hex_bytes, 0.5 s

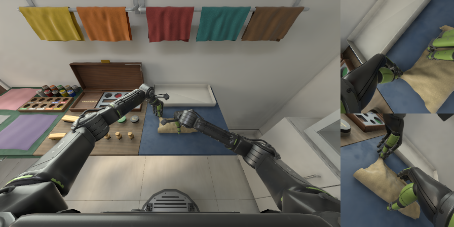R 44 568 406, 0 100 4, -15 -4 99, 92, tips 15 -7 124, 21 100 125, 4 100 125, -13 100 122, -28 100 104. L -70 582 493, 1 94 -35, -32 -33 -89, 0, tips 15 -48 124, 24 -49 125, 5 -45 125, -13 -47 122, -28 -49 109. Base. Head 0 49. Camera 1404, 0 75 66, 100 0 0

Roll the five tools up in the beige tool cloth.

8077F98A08008008000AA800800800800800800800800800800800800800800800800800800800800800FFA800800800800800800800800800800800800800800800800800800800800
